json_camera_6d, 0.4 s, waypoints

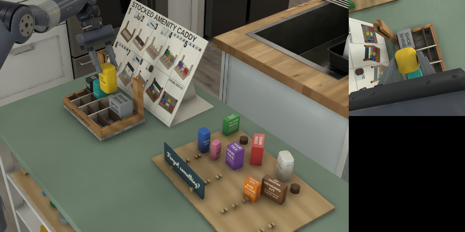R -214 -156 1556, 31 93 19, -78 36 -51, 45. Base. Camera 963, 0 -81 -59
{"arm": {"position": [-0.214, -0.156, 1.556], "rotation": [0.541, -0.009, -0.841, -0.782, 0.364, -0.506], "gripper": 0.045}, "base": [0.000, 0.000, 0.000]}

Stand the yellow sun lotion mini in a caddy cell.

{"arm": {"position": [-0.214, -0.103, 1.594], "rotation": [0.540, -0.009, -0.841, -0.782, 0.364, -0.506], "gripper": 0.043}, "base": [0.000, 0.000, 0.000]}
